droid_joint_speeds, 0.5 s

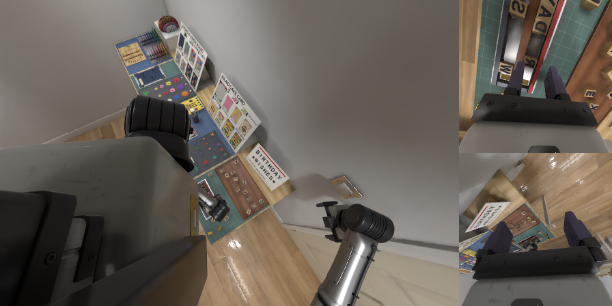R joints 48 6 -56 84 43 -107 58, 518 8 1169, 0 0 -100, 0 -100 0, 94. L joints -25 12 -41 100 -13 -98 -11, 79 139 884, -24 35 -91, 82 57 0, 39. Torso joints 732. Base. Head 85 68. Camera 165 57 1776, 3 37 -93, 100 -9 0

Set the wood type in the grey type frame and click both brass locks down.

[0.00, 0.00, 0.00, 0.00, 0.00, 0.00, 0.00, 0.00, 0.27, -0.42, 0.06, -0.38, -0.03, -0.10, 0.19, 0.59, 0.000, 0.000, 0.000, 0.000, 0.00, 0.00]
